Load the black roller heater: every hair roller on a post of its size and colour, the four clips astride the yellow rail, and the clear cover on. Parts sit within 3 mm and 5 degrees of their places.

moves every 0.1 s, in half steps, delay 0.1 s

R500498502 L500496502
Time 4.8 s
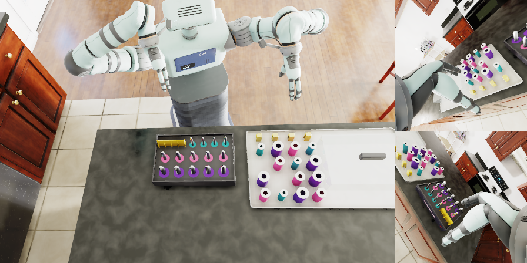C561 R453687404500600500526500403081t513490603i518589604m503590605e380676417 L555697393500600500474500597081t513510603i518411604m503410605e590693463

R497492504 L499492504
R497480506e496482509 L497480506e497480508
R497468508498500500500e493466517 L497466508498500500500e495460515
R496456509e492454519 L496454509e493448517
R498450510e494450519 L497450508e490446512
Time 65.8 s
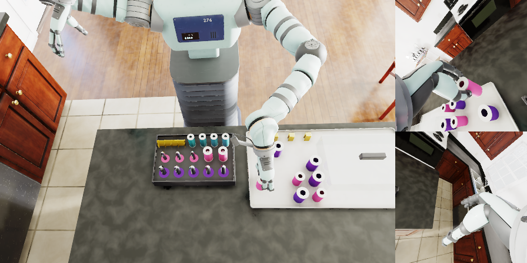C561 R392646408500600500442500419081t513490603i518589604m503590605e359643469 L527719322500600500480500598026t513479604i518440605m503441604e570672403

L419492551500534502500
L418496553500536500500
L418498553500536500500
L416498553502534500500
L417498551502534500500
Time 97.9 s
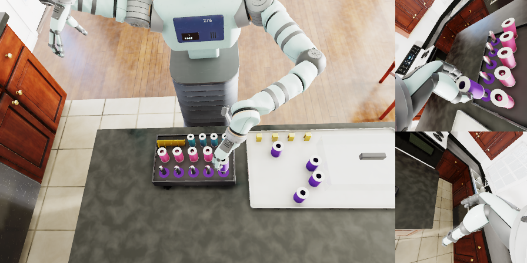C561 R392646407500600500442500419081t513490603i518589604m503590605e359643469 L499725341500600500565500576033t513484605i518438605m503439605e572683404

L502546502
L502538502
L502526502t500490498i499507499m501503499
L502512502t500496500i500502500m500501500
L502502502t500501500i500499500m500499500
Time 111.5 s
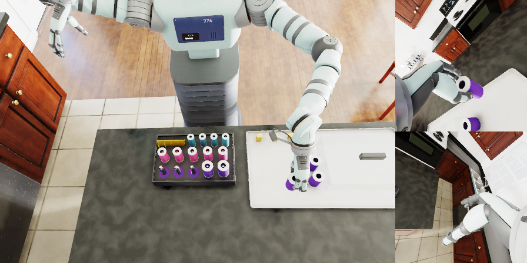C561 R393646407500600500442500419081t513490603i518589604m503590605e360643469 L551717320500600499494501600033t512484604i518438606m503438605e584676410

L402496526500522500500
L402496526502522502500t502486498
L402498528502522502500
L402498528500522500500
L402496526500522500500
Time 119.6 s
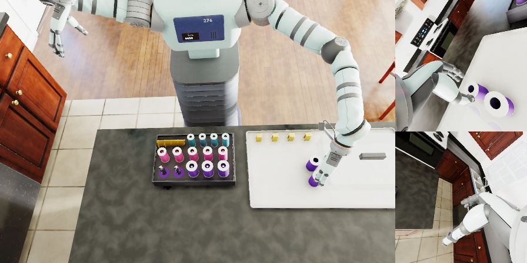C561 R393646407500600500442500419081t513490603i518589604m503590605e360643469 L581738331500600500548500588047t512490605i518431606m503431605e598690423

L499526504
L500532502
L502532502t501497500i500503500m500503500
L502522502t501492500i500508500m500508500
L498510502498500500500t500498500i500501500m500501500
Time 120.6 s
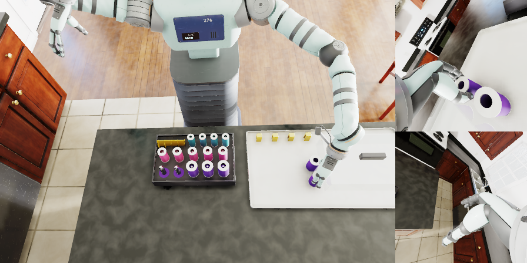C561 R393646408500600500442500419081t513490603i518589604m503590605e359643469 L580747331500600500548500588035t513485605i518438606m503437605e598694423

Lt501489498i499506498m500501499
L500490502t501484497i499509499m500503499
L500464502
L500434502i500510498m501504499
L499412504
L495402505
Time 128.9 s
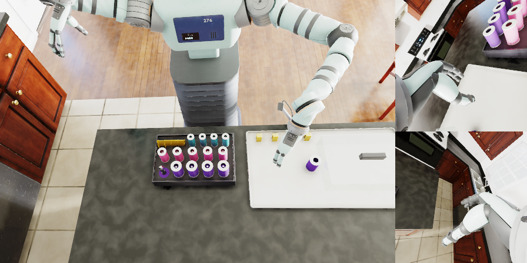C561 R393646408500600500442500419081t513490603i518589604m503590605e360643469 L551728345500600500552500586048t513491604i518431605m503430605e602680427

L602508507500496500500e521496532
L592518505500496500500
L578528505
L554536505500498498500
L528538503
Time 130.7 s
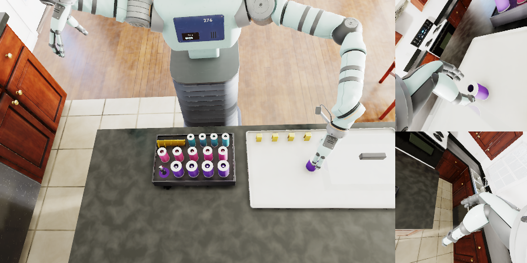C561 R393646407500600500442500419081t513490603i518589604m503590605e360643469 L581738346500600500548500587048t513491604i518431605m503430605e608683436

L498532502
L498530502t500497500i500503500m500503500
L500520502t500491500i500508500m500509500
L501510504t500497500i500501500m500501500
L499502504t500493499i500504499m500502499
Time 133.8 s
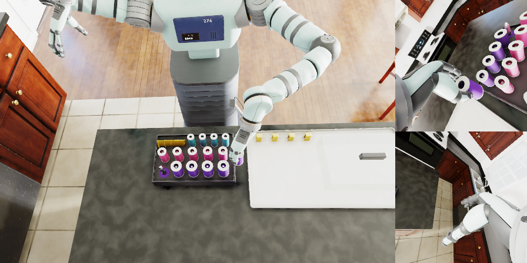C561 R392646407500600500442500419081t513490603i518589604m503590605e360643469 L508717344500600500548500588033t513483604i518438605m504437605e580674408

L397496499
L397496499
L397498499
L397496499
L397496499
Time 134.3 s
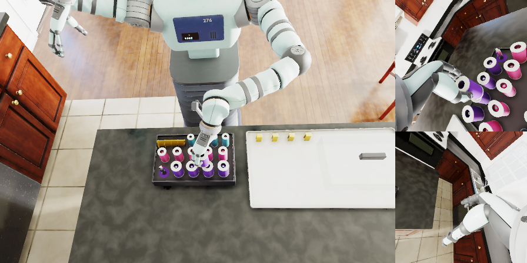C561 R392647407500600500442500419081t513490603i518589604m503590605e360643469 L479717343500600500548500588033t513483604i518438605m504437605e556673399

L397496499
L399498499
L403500500
L425506500
L451514500
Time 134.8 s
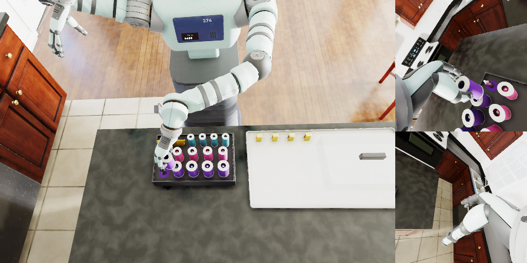C561 R392647407500600500442500419081t513490603i518589604m503590605e360643469 L449718343500600501548499588033t513483604i518438605m504437605e526675399

L480510501
hold
hold
hold
L502496502
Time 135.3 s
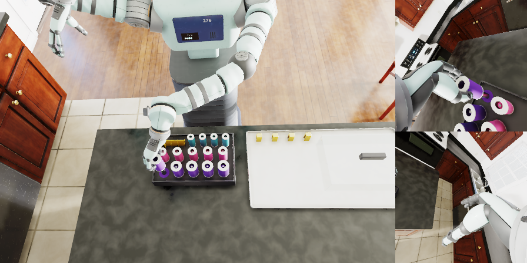C561 R392646407500600500442500419081t513490603i518589604m503590605e360642469 L442720342500600500548500588033t513483604i518438605m504437605e518677401

hold
L502502502
L504512503
L506526503
L506538503
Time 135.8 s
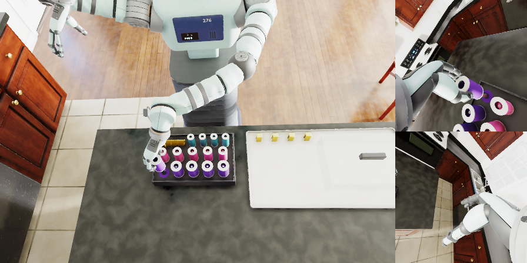C561 R392647408500600500442500419081t513490603i518589604m503590605e360643469 L442722342500600500548500588033t513483604i518438605m504437605e518678401

L503544505
L503548505e496522501
L504544503
L504532503
L504520503t501493499i499504499m500502499
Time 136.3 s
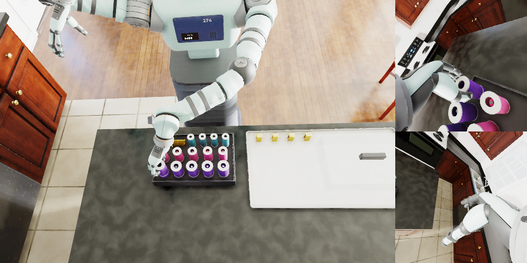C561 R392647407500600500442500419081t513490603i518589604m503590605e360643469 L443735342500600500548500588033t513483604i518438605m504437605e518684401

L504506503t500499500i500501500m500501500
Lt500501500i500499500m500499500
Lt500501500i500498500m500498500
Lt500502500i500498500m500497500
Lt500503500i500497500m500497500
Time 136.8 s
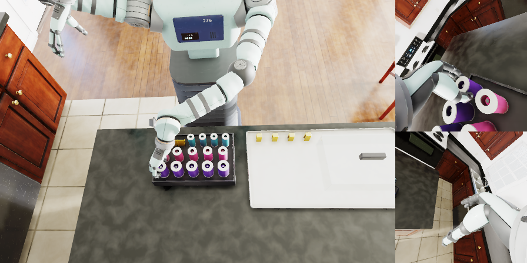C561 R392646408500600500442500419081t513490603i518589604m503590605e360643469 L443738342499600500548500588037t513485605i518436605m503436605e518686401

Lt500505500i500496500m500496500
hold
hold
hold
hold
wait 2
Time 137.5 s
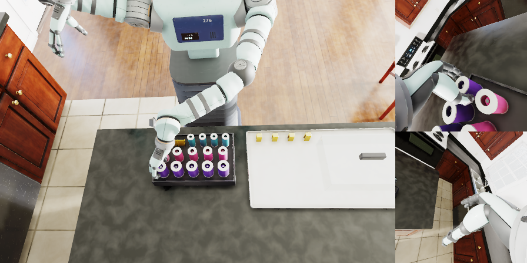C561 R392647407500600500442500419081t513490603i518589604m503590605e360642469 L443738342499600500548500588046t513490605i518431605m503431605e518686401

hold
L506496503
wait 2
L503498505
hold
L504492503
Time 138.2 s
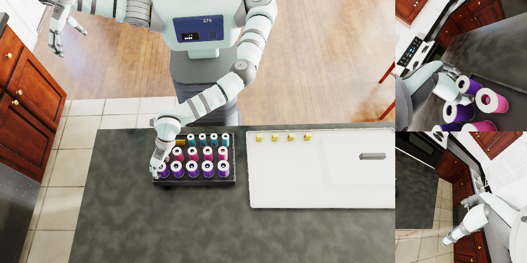C561 R392647407500600500442500419081t513490603i518589604m503590605e360643469 L443738343499600500548500588046t513490605i518431605m503431605e519686401

L504470503
L505450505t500496500i500503500m500503500
L524452512498498500500t500494500i500505500m500505500
L549464520498496502500t500494500m500505500
L574478531496492501500t500495500i500505500m500505500
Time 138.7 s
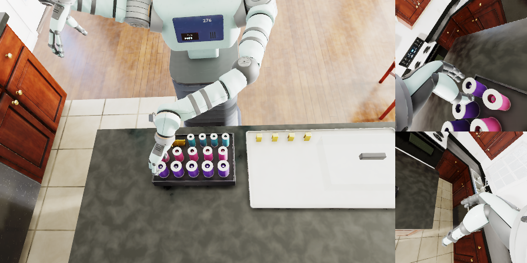C561 R392647407500600500442500419081t513490603i518589604m503590605e360642469 L445730343500600499547501588041t513487605i518434605m503433605e523681400

L593490538494488501500t500496500i500505500m500505500e603474491
L599496541494486501500t500499500i500501500m500501500
L599498541496486501500t500494499i499504499m500502499
L599500541496488501500t500499500i500501500m500501500
L597500540496488501500t500495499i500504499m500502500
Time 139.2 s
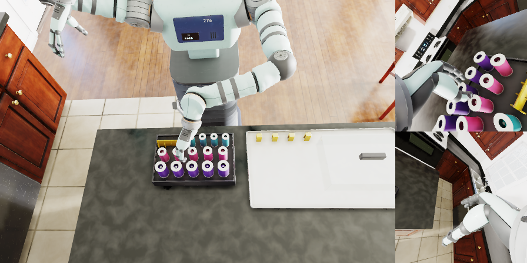C561 R393646407500600500442500419081t513490603i518589604m503590605e360643469 L469727352498600493537507592030t513482604i518439605m503439605e550675398

L597498540494486501500t500501500i500500501
L599498539494486501500t500497500i500502500
L599500539496486501500t500502500i500499500
L599500541496486501500e580488544
L599500541494486501500i500499500
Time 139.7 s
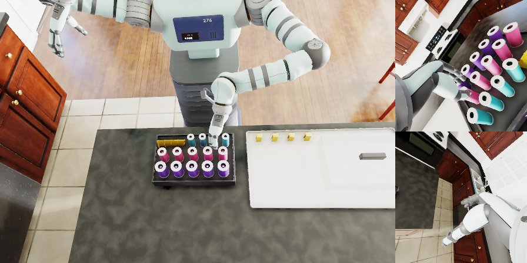C561 R392647407500600500442500419081t513490603i518589604m503590605e359643469 L496728362497599486525514596025t513479604i518442605m503441605e575673406

L599500541494486499500
L597504540494486499500
L595508538494486501500
L589518535496486501500
L578530531496488501500
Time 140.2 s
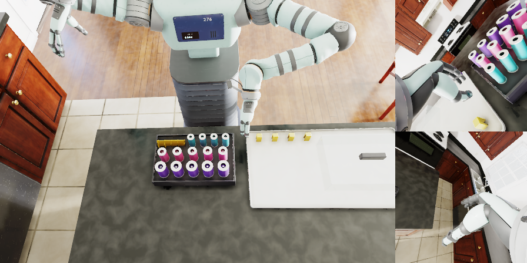C561 R392646408500600500442500419081t513490603i518589604m503590605e359642469 L522729372498598479513521597027t513481604i518441605m503441605e597672422

L555544523494488501500
L530554515496490499500
L511554506498494500500e495530491
L502550502498496500500
L500528502498496500500
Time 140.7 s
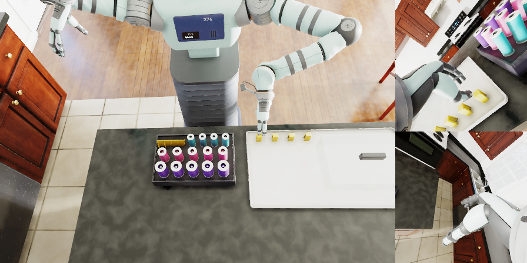C561 R393646408500600500442500419081t513490603i518589604m503590605e359642469 L535741377499597475503525597027t513481604i518441605m503441605e604679430

hold
hold
hold
L500498502
hold
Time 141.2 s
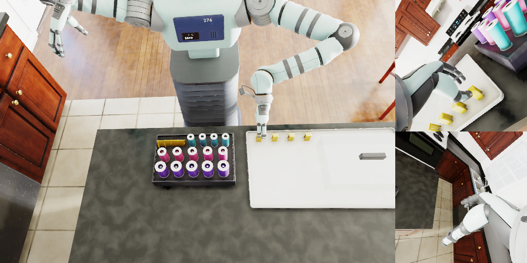C561 R393646408500600500442500419081t513490603i518589604m503590605e359643469 L535745377500597474502526597027t513481604i518441605m503441605e603681429

L498498500
L498498498
L500498500
hold
hold
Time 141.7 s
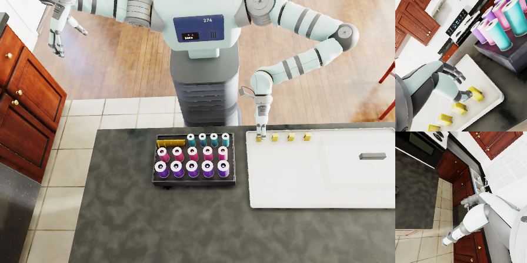C561 R393646407500600500442500419081t513490603i518589604m503590605e360643469 L535746377500597474502526597027t513481604i518441605m503441605e603682428

hold
L499510504
L499524506500502502500
L501528504
L502528502500500500500t500498500i500502500m500502500
L502520502t500493500i500504500m500504500
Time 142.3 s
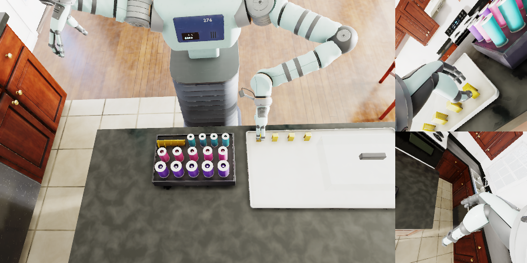C561 R392646407500600500442500419081t513490603i518589604m503590605e360643469 L535750377499597474502526597027t513481604i518441605m503441605e603685428

L500510502t500491500i500504500m500504500
Lt500497500i500505500m500504500
Lt500497500i500504500m500504500
Lt500502500i500505500m500505500
Lt500498500i500501500m500500499
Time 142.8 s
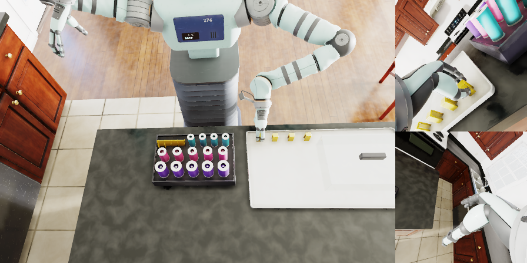C561 R393646407500600500442500419081t513490603i518589604m503590605e360643469 L535754377499597474502526597016t513475604i518446605m503446605e603687428

Lt501492498i500503499m500500499
Lt501486496i499506498m500501499
L502498502i499507497m500503499
Lt501488496i499509497m500505499
L501496504
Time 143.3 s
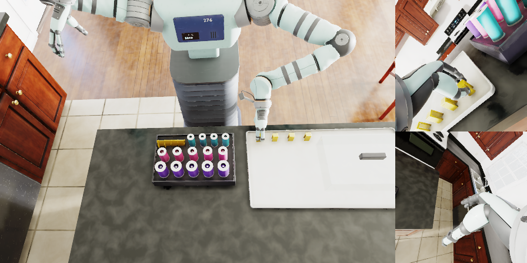C561 R393646407500600500442500419081t513490603i518589604m503590605e360643469 L535754377499597474502526597013t513473604i517447605m503446605e603687428

hold
hold
hold
L500466502
L500430502
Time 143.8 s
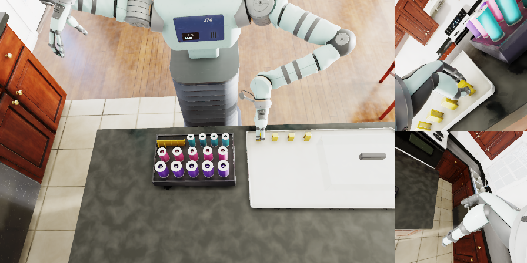C561 R393646407500600500442500419081t513490603i518589604m503590605e360643469 L535753377499597474502526597013t513473604i517448605m503447605e603687428

L494410501501500504500e505438509
L486404502501500506500
L473414502501500506500
L462428498501500506500
L446446497501500506500
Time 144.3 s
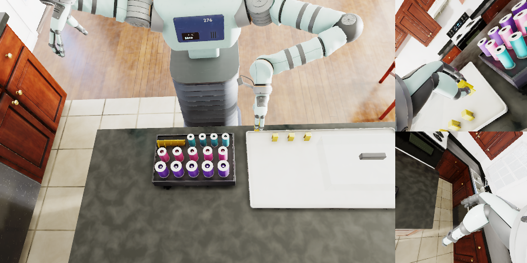C561 R393646408500600500442500419081t513490603i518589604m503590605e360643469 L531729377495597475501525597013t513473604i517448605m503447605e604673430

L432464497503500507500
L418480494503502507500e434494434
L406490495501502506500
L399496495501500506500
L397498497501500508500
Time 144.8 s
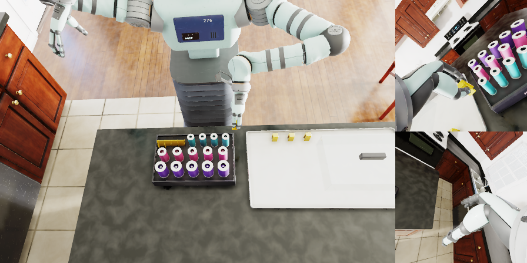C561 R393646407500600500442500419081t513490603i518589604m503590605e360643469 L508723376489597477500523597013t513473604i517448605m503447605e589671415

L397498497501500508500
L397496495501500508500
L399496495501502508500
L399496495501502508500e409506473
L399496495501500508500e406504480
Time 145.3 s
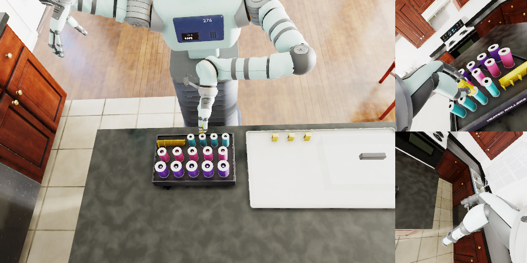C561 R392647407500600500442500419081t513490603i518589604m503590605e360643469 L479723374483596479499521598013t513473604i517448605m503447605e562674401

L399496495501500508500e409510487
L399496495500502510500e412514494
L402498494502502511500t500489497
L414504494501500508500
L430514496501500506500
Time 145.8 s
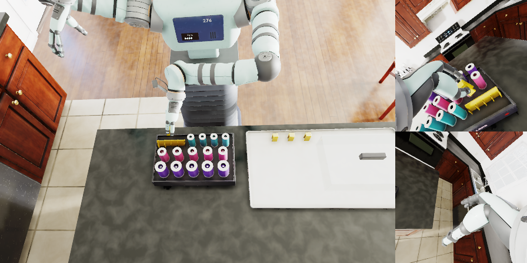C561 R392647408500600500442500419081t513490603i518589604m503590605e360643469 L450723373476595481497519598013t513473604i517448605m503447605e536676398

L460526497
L486536500
L500528500497500504500
L504512501
L504502501
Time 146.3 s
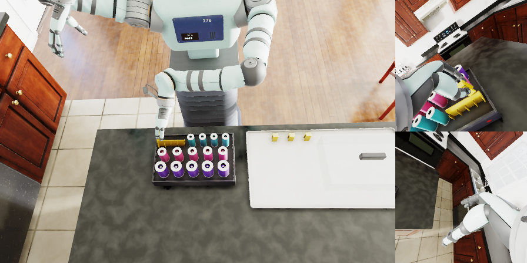C561 R392647407500600500442500419081t513490603i518589604m503590605e360643469 L441731372474595481497519598013t512473604i517448605m503448605e526682399

hold
hold
Lt501487496i500507498m500503499
hold
hold
